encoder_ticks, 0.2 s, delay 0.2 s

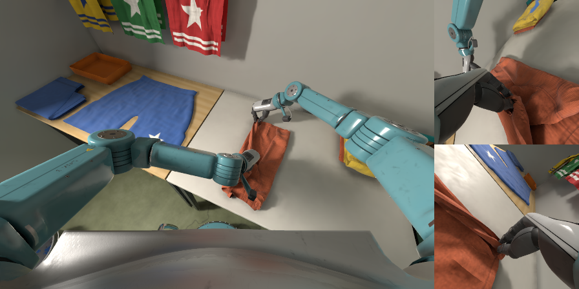R joints 69 28 -72 50 96 -48 -58, 628 -198 812, 10 -5 -99, 44 90 0, 0, tips 16 37 125, 21 51 126, 4 47 126. L joints 65 7 -99 106 16 -69 70, 366 -117 826, 7 -6 -100, -75 65 -9, 0, tips 15 -39 125, 22 -52 126, 2 -50 125. Torso joints 305. Base. Head 0 57. Camera 139 0 1346, 54 0 -84, 0 -100 0
2835,2370,1225,2622,3144,1497,1385,0,16,37,125,21,51,126,4,47,126,2787,2131,923,3258,2233,1259,2839,0,15,-39,125,22,-52,126,2,-50,125,305,0,0,2048,2048,2700

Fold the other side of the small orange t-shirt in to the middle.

2831,2367,1228,2614,3146,1498,1376,0,19,73,107,19,28,114,5,35,119,2761,2122,915,3241,2196,1254,2860,1,20,-76,107,18,-26,113,5,-40,119,305,0,0,2048,2046,2700
